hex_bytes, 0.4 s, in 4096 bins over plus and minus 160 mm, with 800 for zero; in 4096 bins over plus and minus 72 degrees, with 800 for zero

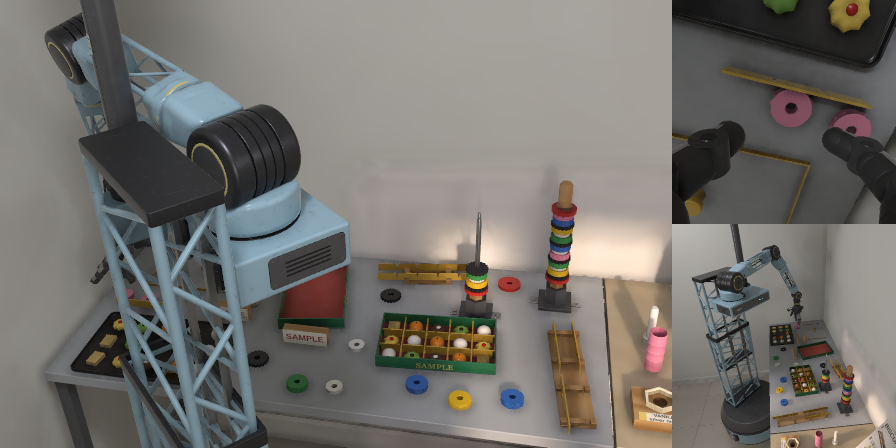R -555 1160 1722, 1 100 0, -100 1 4, 62, tips 0 -44 176, 30 125 157, 0 42 178, -30 125 157. Base. Camera 2009, -3 51 86, 100 6 0

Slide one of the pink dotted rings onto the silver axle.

7FE8458357FE8007F7965800800800800800800800800800800800800800800800
